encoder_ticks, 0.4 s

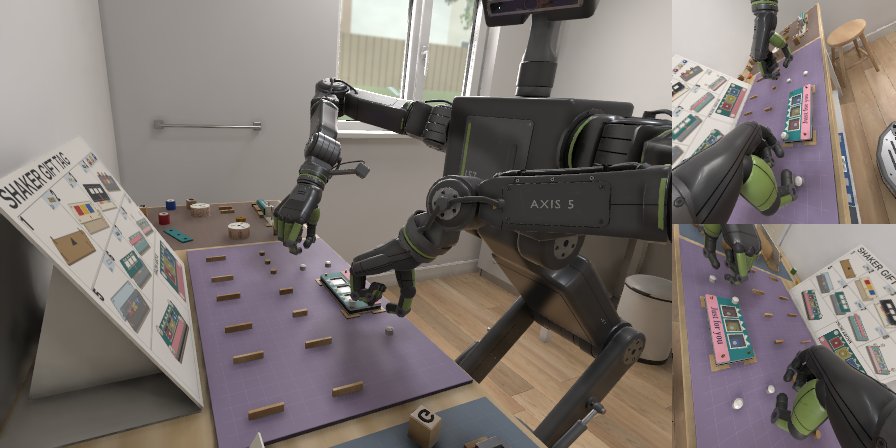R joints 109 52 -124 123 -117 38 -136, 435 -135 42, 1 -1 -100, 75 66 0, 9, tips 17 30 106, 18 64 107, 6 44 74, -10 41 65, -22 39 59. L joints 94 56 -107 125 76 -42 12, 395 117 37, 1 1 -100, -49 87 0, 9, tips 18 -30 107, 17 -64 108, 6 -43 74, -10 -40 66, -21 -39 60. Torso joints 331. Base. Camera 683 567 345, -40 -86 -31, -91 40 5
3291,2635,637,3446,716,2475,497,9,17,30,106,18,64,107,6,44,74,-10,41,65,-22,39,59,3119,2687,834,3467,2913,1575,2189,9,18,-30,107,17,-64,108,6,-43,74,-10,-40,66,-21,-39,60,331,0,0,2048

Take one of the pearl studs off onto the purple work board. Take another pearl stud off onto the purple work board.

3284,2656,676,3522,584,2654,809,9,17,30,106,18,63,107,6,44,73,-10,41,65,-21,39,59,3123,2564,848,3410,2886,1564,2280,10,18,-29,107,17,-64,108,6,-44,74,-10,-40,66,-21,-39,59,333,0,0,2048
